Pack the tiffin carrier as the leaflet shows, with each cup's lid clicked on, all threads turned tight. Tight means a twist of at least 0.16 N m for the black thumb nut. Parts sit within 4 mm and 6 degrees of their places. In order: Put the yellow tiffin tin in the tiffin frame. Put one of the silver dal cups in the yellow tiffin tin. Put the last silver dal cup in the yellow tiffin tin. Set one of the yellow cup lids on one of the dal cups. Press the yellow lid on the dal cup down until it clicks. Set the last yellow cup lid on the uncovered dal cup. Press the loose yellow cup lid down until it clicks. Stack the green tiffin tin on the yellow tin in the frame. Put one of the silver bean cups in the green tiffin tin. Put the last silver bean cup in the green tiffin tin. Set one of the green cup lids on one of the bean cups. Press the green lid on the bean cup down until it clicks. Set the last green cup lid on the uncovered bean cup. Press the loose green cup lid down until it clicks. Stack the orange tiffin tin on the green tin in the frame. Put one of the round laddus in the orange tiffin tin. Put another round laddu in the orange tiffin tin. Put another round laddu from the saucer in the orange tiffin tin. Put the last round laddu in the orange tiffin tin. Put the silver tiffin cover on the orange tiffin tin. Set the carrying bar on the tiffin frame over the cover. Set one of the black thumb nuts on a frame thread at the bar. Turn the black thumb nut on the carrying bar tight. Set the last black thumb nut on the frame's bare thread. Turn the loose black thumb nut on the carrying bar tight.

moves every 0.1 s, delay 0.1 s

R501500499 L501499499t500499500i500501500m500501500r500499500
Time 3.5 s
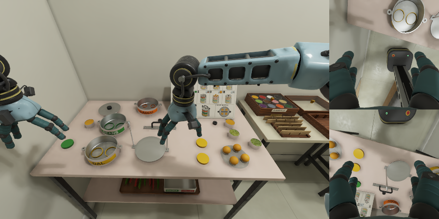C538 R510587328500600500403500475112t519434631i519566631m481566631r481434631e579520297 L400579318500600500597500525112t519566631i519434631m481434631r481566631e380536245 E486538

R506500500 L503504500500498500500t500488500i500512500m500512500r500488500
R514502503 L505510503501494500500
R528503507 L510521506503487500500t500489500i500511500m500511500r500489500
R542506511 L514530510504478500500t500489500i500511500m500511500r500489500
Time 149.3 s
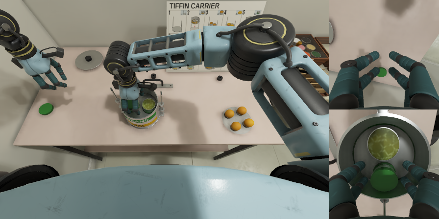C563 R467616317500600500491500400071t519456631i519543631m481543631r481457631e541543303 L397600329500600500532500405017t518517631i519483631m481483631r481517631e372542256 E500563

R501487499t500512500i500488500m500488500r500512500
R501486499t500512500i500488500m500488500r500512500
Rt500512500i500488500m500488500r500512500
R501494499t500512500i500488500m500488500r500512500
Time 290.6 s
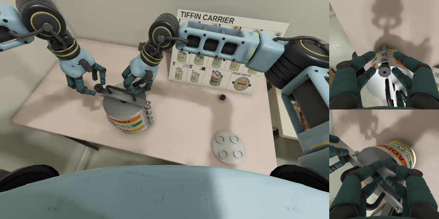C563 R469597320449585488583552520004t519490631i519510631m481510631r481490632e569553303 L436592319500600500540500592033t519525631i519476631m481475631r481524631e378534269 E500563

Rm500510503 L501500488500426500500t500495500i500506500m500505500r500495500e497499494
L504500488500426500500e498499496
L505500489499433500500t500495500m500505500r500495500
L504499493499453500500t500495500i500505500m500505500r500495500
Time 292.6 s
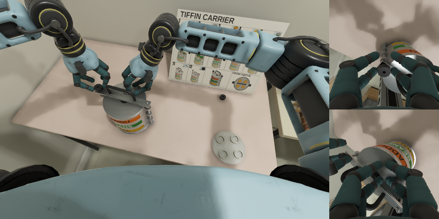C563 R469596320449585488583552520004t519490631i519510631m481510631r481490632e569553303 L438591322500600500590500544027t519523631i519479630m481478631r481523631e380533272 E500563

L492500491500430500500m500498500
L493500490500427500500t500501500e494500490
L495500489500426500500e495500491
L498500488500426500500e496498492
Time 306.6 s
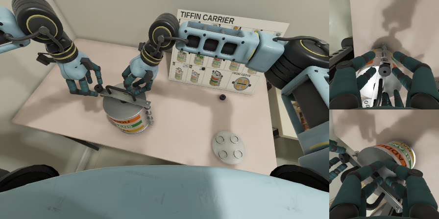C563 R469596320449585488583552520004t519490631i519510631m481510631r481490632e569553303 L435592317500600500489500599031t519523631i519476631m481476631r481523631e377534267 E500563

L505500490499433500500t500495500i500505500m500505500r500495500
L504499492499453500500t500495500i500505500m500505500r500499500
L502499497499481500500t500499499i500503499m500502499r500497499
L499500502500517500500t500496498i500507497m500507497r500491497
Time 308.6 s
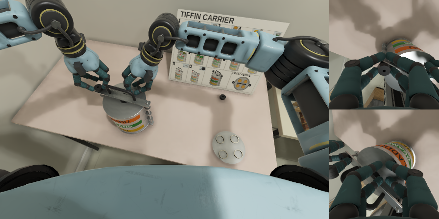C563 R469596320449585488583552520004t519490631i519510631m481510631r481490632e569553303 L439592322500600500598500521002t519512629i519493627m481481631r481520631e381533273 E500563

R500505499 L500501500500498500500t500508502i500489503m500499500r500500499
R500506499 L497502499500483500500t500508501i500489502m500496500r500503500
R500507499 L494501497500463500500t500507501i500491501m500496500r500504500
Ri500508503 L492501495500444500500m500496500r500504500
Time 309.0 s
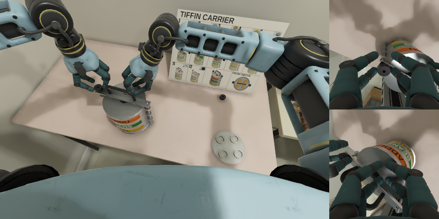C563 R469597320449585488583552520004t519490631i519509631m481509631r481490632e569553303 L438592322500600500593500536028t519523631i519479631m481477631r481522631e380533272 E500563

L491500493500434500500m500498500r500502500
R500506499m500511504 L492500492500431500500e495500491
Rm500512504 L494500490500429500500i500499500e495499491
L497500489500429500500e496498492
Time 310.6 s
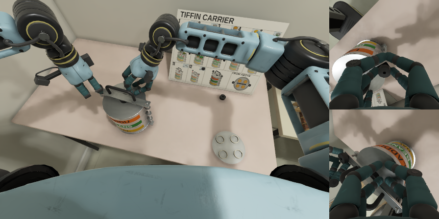C563 R469597320449585488583552520003t519490631i519509631m481509631r481490632e569553303 L436592315500600500444500583000t519507626i519498625m481483631r481519631e376535267 E500563

L498499507500548500500t500498499i500505496m500526488r500473488e502497503
L500499508500551500500t500504502i500496501m500516494r500482494e503498505
Ri500512504 L503499509500552500500t500510504i500487505m500506498r500492498e503499506
L504500509500553500500t500510503i500486505m500504499r500494498
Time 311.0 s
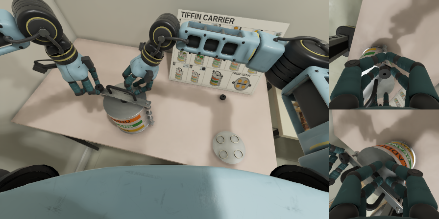C563 R469597320449585488583552520004t519490631i519510631m481510631r481490632e570553303 L435592317500600500494500600002t519512628i519494626m481483631r481520632e377534268 E500563

Rm500515505 L503500508500552500500t500499500i500501500m500516494r500482493
L503500507501552500500t500482491i500524486m500535481r500463480
Ri500513504 L504500507501551500500t500470481i500539468m500548462r500450462
L505500507501551500500t500476483i500533471m500548460r500449459
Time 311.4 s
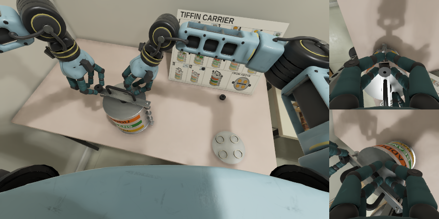C563 R469597320449585488583552520004t519490631i519509631m481509631r481490632e569553303 L436592320500600500550500586000t519508626i519498624m481483631r481519631e378534270 E500563

L506500506500552500500t500483489i500524480m500545466r500453466e505498508
L507499505500552500500t500488493i500517488m500539474r500459474e505498508
L508499504500552500500t500493496i500511492m500534480r500464480e505496507
Ri500514504 L505499505500540500500t500497499i500505496m500528485r500470485
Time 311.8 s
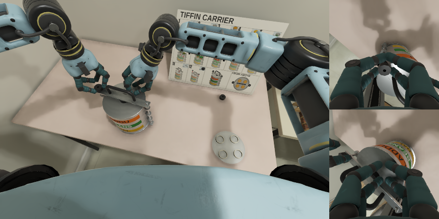C563 R468597321449585488583552521004t519490631i519509631m481509631r481490632e569553304 L438592321500600500589500545000t519508626i519498623m481483631r481518631e380534273 E500563

L502500504500525500500t500508503i500490503m500512494r500487494
Rm500517505 Lt500519505i500475507m500494500r500505500
Lt500521505i500472508m500489501r500511501
Rm500517504 Lt500514503i500480505m500488501r500511501
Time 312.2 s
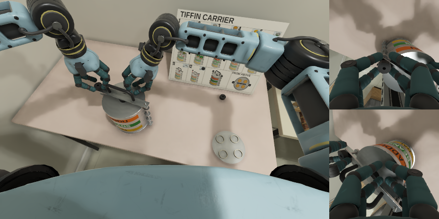C563 R469596321449585488583552520004t519490631i519510631m481509631r481490632e569553303 L439592322500600500597500525028t519524630i519480629m481480630r481520631e380533273 E500563

Lt500505501i500491502m500491501
Lt499500500m500497500r500503500
Lt500499500i500500501
Rm500518504 Lt500498500i500501500r500499500
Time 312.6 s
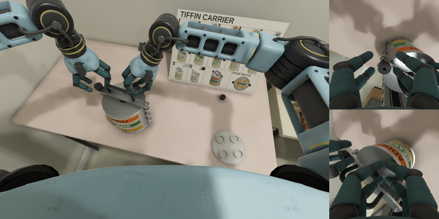C563 R469596320449585488583552520004t519490631i519510631m481509631r481490632e569553303 L439592322500600500597500525042t519529631i519471631m481473631r481527631e380533273 E500563

Ri500514504
hold
Lt500499500i500501500
Li500501500
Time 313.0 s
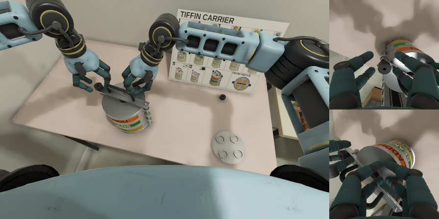C563 R469596320449585488583552520004t519490631i519510631m481510631r481490632e569553303 L439592322500600500597500525039t519528631i519472631m481473631r481526631e380533273 E500563

hold
Rm500518504 Lt500499500i500501500
Li500501500
L501500501
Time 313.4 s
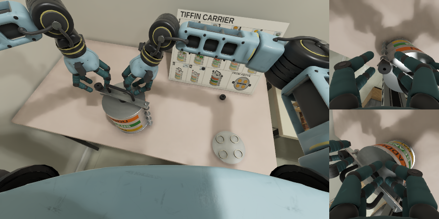C563 R469596320449585488583552520004t519490631i519510631m481510631r481490632e569553303 L439592322500600500597500525037t519527631i519473631m481473631r481526631e380533273 E500563

Ri500515504
hold
hold
hold
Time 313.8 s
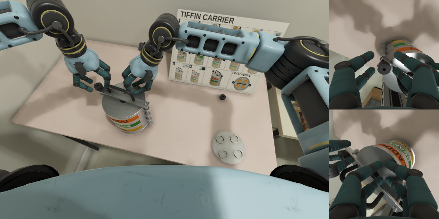C563 R469596320449585488583552520004t519490631i519510631m481510631r481490632e569553303 L439592322500600500597500525037t519526631i519474631m481473631r481526631e381533273 E500563

hold
hold
hold
hold
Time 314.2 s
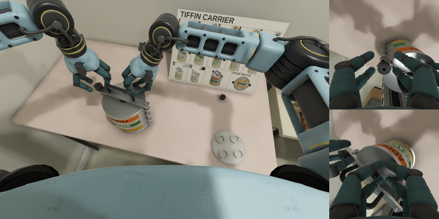C563 R469596320449585488583552520004t519490631i519510631m481510631r481490632e569553303 L439592322500600500597500525037t519526631i519474631m481473631r481526631e381533273 E500563

Rm500518505
hold
hold
hold
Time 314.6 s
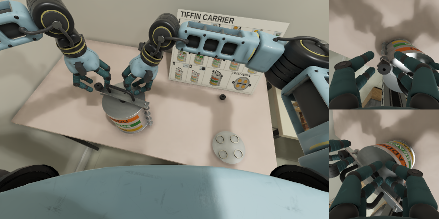C563 R469596320449585488583552520004t519490631i519510631m481510631r481490632e569553303 L439592322500600500597500525037t519526631i519474631m481473631r481526631e381533273 E500563

hold
hold
hold
hold
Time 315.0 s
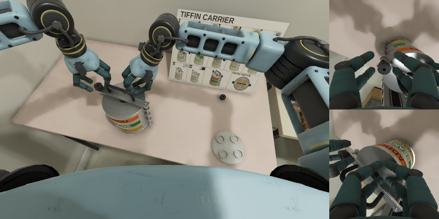C563 R469596320449585488583552520004t519490631i519510631m481510631r481490632e569553303 L439592322500600500597500525037t519526631i519474631m481473631r481526631e381533273 E500563

hold
hold
hold
L501491500
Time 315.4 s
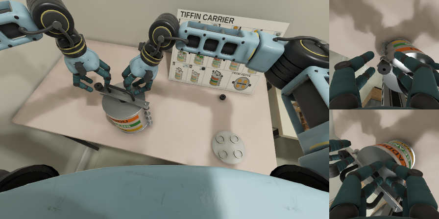C563 R469596320449585488583552520004t519490631i519510631m481510631r481490632e569553303 L439592322500600500597500525037t519526631i519474631m481473631r481526631e381533273 E500563

L501482500
L498474500
L492473501
L481481503
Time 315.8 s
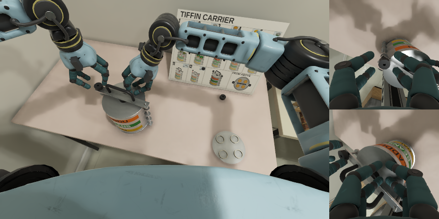C563 R469596320449585488583552520004t519490631i519510631m481510631r481490632e569553303 L438587322500600500597500525037t519526631i519474631m481473631r481526631e381532273 E500563

R501506499 L468492505500500500500
R501499499 L455506508
R502492500t500494500i500520503m500524504r500494500 L445517509
R507489500t500483500i500534500m500538500r500482500 L440526509
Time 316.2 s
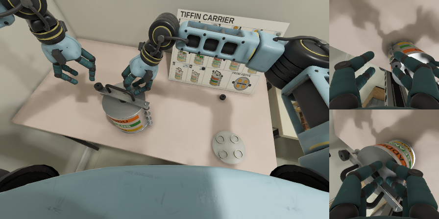C563 R469596320449585488583552520007t519490631i519512632m481512632r481490632e569553303 L428584324500600500597500525037t519526631i519474631m481473631r481526631e378533268 E500563

R515490501500501498500i500533497m500537497 L438530509
R529496502499502497500i500527496m500531495 L441530508
R541504504499504495500i500507498 L445529508
R553509506498506493500i500489500m500503499 L455524506
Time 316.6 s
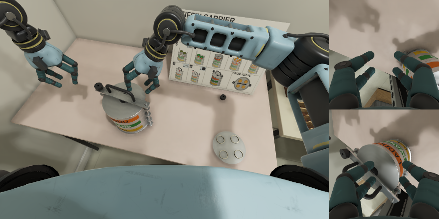C563 R476593321451587488585550518056t519473631i519545630m481548630r481473632e575551302 L406595327501600499597499525037t519526631i519474631m481473631r481526631e373540258 E500563

R561513506498507491500i500483501m500484501 L466518504
R564515506498508489500m500479502 L480511502
R564517505498509488500i500492500e534494484
R561517506498510488500m500491500
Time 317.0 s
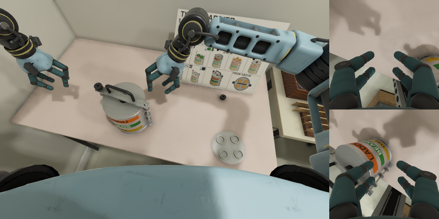C563 R495598323460591490591541510041t519473631i519530631m481532631r481472632e587550297 L397600329500600500597500525037t519526631i519474631m481473631r481526631e372541256 E500563

R559516506498510488500 L500500499
R557516506499510488500
R556516505499510487500
R556516505500511487500
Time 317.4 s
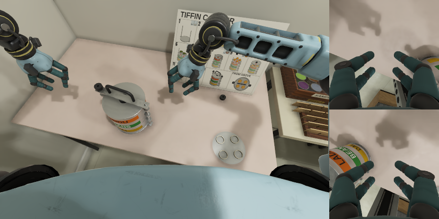C563 R512603325469595493595531500039t519473631i519528631m481528631r481472632e595549292 L396600329500600500597500525037t519526631i519474631m481473631r481526631e372541256 E500563

R556516505500511488500
R556516505500511488500
R557517506500511488500
R559518506501511488500
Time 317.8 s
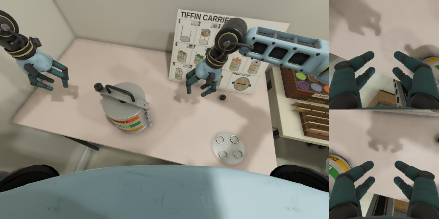C563 R532609328483598496598516486039t519473631i519528631m481528631r481472632e604549285 L396600329500600500597500525037t519526631i519474631m481473631r481526631e372541256 E500563

R562519506502511488500
R563521506502510489500e518500479
R562521506502509490500e516500480
R554521505501507492500e513501483
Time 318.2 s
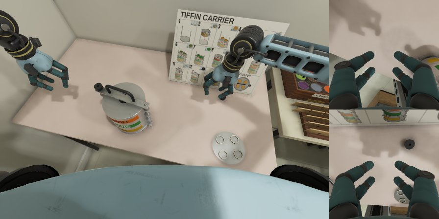C563 R553616330495600499597505475039t519473631i519528631m481528631r481472632e610549278 L396600329500600500597500525037t519526631i519474631m481473631r481526631e372541256 E500563

R544520504501505494500e509503487
R529521502501503496500e504504494
R516520501
R507515500
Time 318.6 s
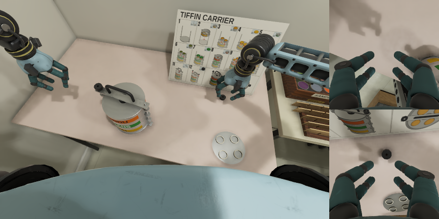C563 R564622331499600500596500470039t519473631i519528631m481528631r481472632e612550275 L396600329500600500597500525037t519526631i519474631m481473631r481526631e372541256 E500563

hold
hold
hold
hold
hold
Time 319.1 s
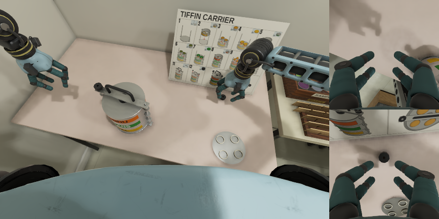C563 R565625331500600500595500470039t519473631i519528631m481528631r481472632e612550274 L396600329500600500597500525037t519526631i519474631m481473631r481526631e372541256 E500563

hold
R499500499
hold
R499500499
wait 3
R500508499
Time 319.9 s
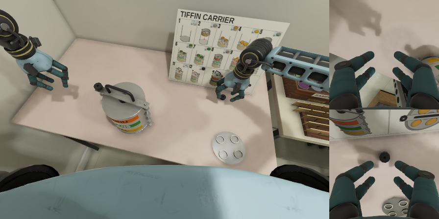C563 R565625331500600500595500470039t519473631i519528631m481528631r481472632e612550275 L396600329500600500597500525037t519526631i519474631m481473631r481526631e372541256 E500563

R500516498
R501523498
R501525498
R501523498
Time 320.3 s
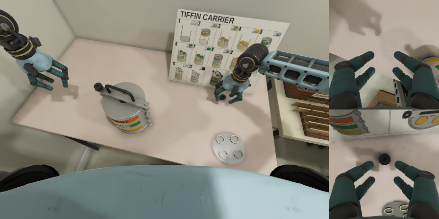C563 R565631331500600500595500470039t519473631i519528631m481528631r481472632e611552275 L396600329500600500597500525037t519526631i519474631m481473631r481526631e372541256 E500563

R501519498
hold
R500506499
hold
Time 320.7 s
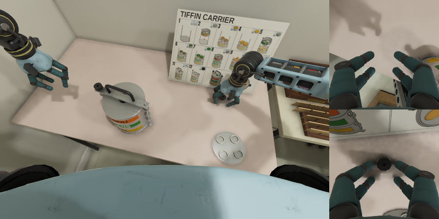C563 R565636331500600500595500470039t519473631i519528631m481528631r481472632e611554276 L396600329500600500597500525037t519526631i519474631m481473631r481526631e372541256 E500563

Rt500505500i500495500m500494500r500506499
Rm500490500
Rt500505500i500495500m500495500r500506500
Rt500505500i500495500m500495500r500505500
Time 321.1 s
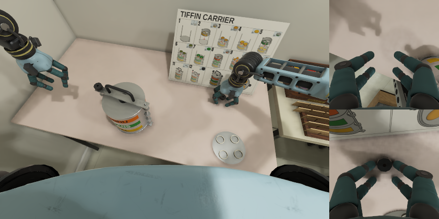C563 R565636331500600500595500470030t519477631i519524631m481521631r481477631e611554276 L396600329500600500597500525037t519526631i519474631m481473631r481526631e372541256 E500563

Rt500504500i500495500m500497500r500505500
Rt500501500i500499500m500498500r500502500
Rt500512495i500482493m500482493r500518493
Rt500522490i500467484m500468484r500531484
